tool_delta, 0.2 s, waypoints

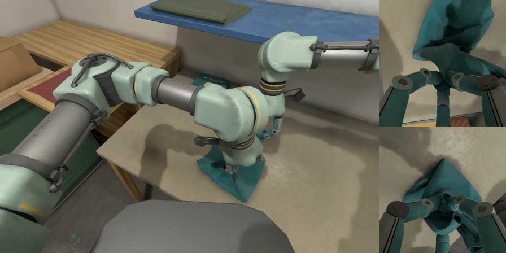R 214 424 345, 7 99 -12, -34 -9 -94, 6, tips 0 -12 144, 9 4 144, -10 5 145. L 139 424 246, 27 94 19, -30 -10 95, 3, tips 0 11 144, 8 -4 143, -7 -3 143. Base. Head 3 49. Camera 591, 0 75 66, 100 0 0

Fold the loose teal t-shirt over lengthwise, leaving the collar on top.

R481492510501505499494t500507496i489495494m510494494 L515515510503496496509t500482489i476512482m523512482
